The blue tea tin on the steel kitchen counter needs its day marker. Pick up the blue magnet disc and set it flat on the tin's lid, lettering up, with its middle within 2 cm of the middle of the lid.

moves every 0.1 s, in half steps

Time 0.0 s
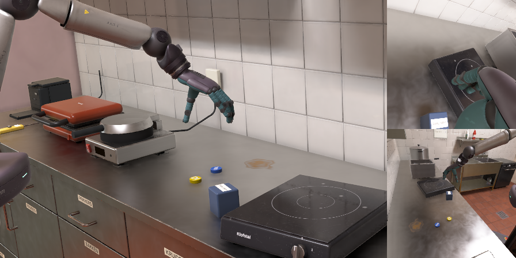C515 R503604657500600500598500481096t515488623i521606624m504606625r487607622l472604602e399516632

R496498499t500501500i500499500m500499500r500499500l500499500
R497502510500498500500t500512501i500488501m500488500r500488500l500491505
R499508529500496500500t500511501i500487501l500492504
R502520554500492500500t500514501i500487501m500488500r500489500
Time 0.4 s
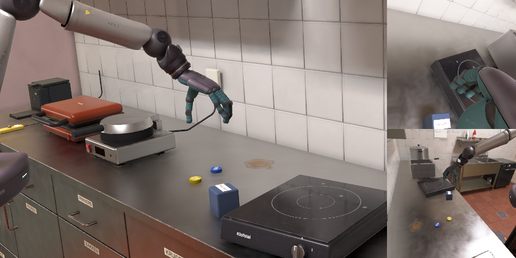C515 R503604660500600500598500482081t515498624i521594625m504596625r487596622l472596607e399517632

R502530577501490498500t500513500i500488500m500488500r500489500l501490504
R503542596501488498500t500513500i500489500m500488500r500488500l500487502
R502550606501486498500t500511500i500490500m500488500r500488500l500489501
R503560611501484498500t500505500i500499500m500499500r500494500l500495500
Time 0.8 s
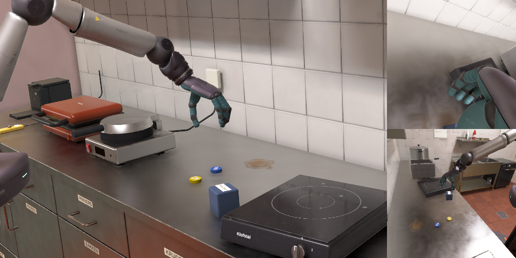C515 R504612677500600500599500490053t515513624i521581626m504582625r488582622l473582609e404521639

R503564611501484498500t501516498i500494499m500497499r500495500l500499499
R504568609501484498500t500503500i500497500m500498500l500499500
R502570606501484498500t501513498i500490499m500493499
R503574604501484498500t499494500i500501500m500497500
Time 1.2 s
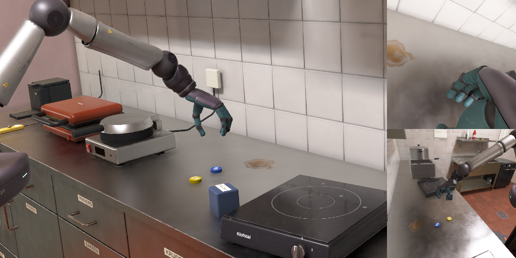C515 R505624696501600500600499500038t516523623i521574625m504578625r488579622l473581609e410529649

R503576602501484498500t500494500i500502500
R503576598501484498500
R503572590501484498500e533570548
R501564575501488498500
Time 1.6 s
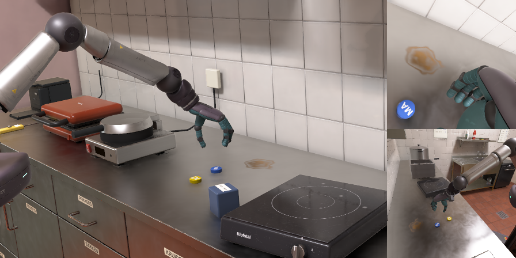C515 R506638713502600500600498509048t515515624i521578625m504578625r488579622l473581609e416540660

R500552560500492500500
R499540543500494500500
R498528531
R498518516
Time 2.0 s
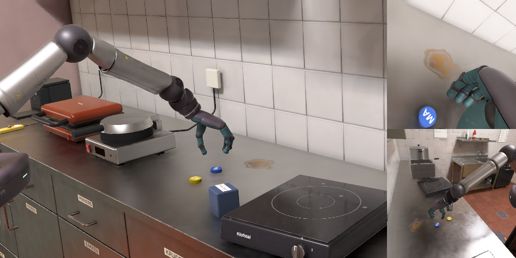C515 R506645721501600500599499513048t515515624i521578625m504578625r488579622l473581609e419549665

R498506506502500499500
R498500501
hold
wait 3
R497496497
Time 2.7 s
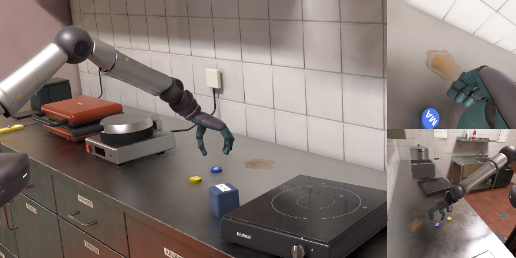C515 R506646722502600501599498513048t515515624i521578625m504578625r488579622l473581609e419550666

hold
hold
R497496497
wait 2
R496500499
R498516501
